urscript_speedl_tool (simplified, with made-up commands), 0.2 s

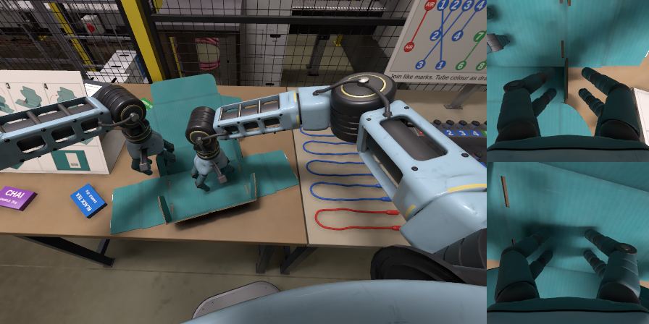R -88 549 330, 0 100 0, -88 0 -48, 48, tips 19 -33 131, 19 32 131, -19 33 131, -19 -33 131. L -246 497 348, -2 100 6, -96 0 -28, 37, tips 19 27 131, 19 -26 131, -19 -26 131, -19 25 131. Base. Camera 567, 0 81 58, 100 0 0

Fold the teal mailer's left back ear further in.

right: speedl(in_tool([0.000, 0.000, 0.000, 0.00, 0.00, 0.00]), a=5)
right: rq_move(142)
right: set_thumb([0.000, 0.000, 0.000])
right: set_index([0.000, 0.013, 0.001])
right: set_middle([0.000, 0.000, 0.000])
right: set_ring([0.000, 0.000, 0.000])
left: speedl(in_tool([0.002, -0.001, 0.002, 0.00, 0.00, 0.00]), a=5)
left: rq_move(195)
left: set_thumb([0.000, -0.008, -0.004])
left: set_index([0.000, 0.014, -0.005])
left: set_middle([0.000, 0.014, -0.005])
left: set_ring([0.000, -0.014, -0.005])
set_base([0.000, 0.000, 0.00])
